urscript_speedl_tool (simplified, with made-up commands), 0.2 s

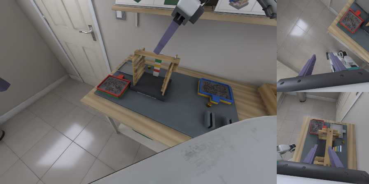R 87 170 385, -38 90 19, 44 0 90, 46. L -363 157 144, 0 100 1, 94 0 33, 62. Base. Camera 452, 0 76 65, 100 0 0

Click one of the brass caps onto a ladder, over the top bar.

right: speedl(in_tool([-0.018, -0.106, -0.046, 0.00, 0.00, 0.00]), a=5)
right: rq_move(164)
left: speedl(in_tool([-0.156, -0.161, -0.004, 0.00, 0.00, 0.00]), a=5)
left: rq_move(132)
set_base([0.000, 0.000, 0.00])
